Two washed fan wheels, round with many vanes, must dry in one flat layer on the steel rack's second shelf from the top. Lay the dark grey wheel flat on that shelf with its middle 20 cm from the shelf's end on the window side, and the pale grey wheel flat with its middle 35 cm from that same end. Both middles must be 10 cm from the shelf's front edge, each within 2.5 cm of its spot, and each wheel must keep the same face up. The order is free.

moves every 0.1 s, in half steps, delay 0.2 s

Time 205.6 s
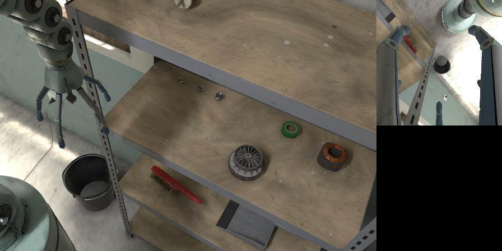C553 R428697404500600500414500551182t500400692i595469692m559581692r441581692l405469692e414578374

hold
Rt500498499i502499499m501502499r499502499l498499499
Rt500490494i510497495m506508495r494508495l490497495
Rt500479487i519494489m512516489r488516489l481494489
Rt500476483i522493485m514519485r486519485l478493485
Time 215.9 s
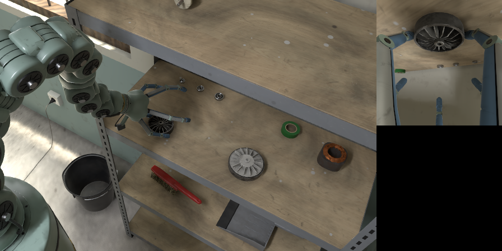C553 R492732442567561543510436576165t500410692i585472692m552572691r448572692l416473692e443633396

Ri505498499
Rt500497499i506498499
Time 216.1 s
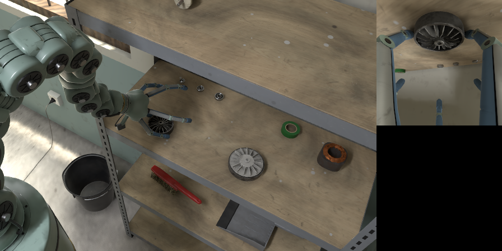C553 R492732442567561543510436576170t500409692i586472692m554574691r446574691l413472691e443633396

hold
R495498497t500494499i509497498m501502500r498502500l498499500
R484482489i510497497
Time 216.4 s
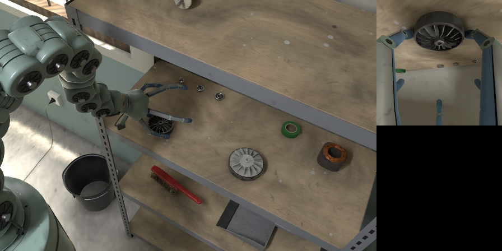C553 R492732442567561543510436576171t500409691i586472693m554575691r446574691l413472691e443633396

R475462476t500494499i511496497m502503500r498503500l497499500
R476442460t500498500i503499499r498502500l497499500
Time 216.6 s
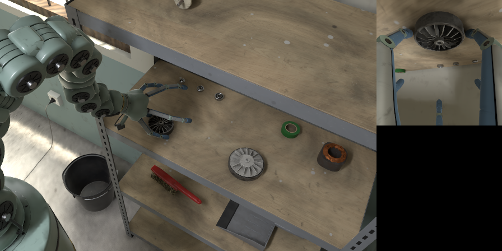C553 R490731441567561543510436576177t500404691i593470691m555576691r445576691l411471691e442632395

R498440447t500499501i499500501m502502500r498503500l497499500
R542462439500500500500t500499501m502502500r498503500l497499500
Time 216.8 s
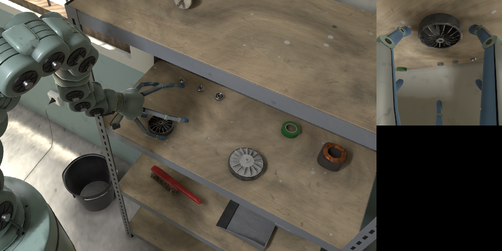C553 R487725437566561543510436576181t500401690i598468690m557578691r444578691l409470691e442626391

R578484439t500498500i499500501m502503500r498503500l496499500
R594498438t500497500i501500500m502503500r498503500
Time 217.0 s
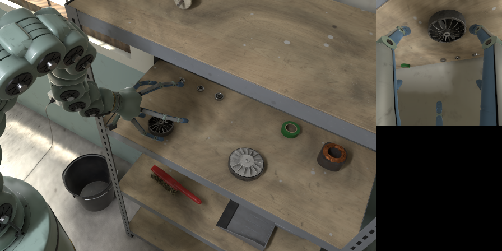C553 R490720430566561543510436576182t500401691i596469691m558580691r442580691l407470691e446621385

R597500441500500500500t500497499i502499499m502502499r498502499l497499499e575498433
R597500443t500497498i503499498m502503498r498502498l497499498e576500429
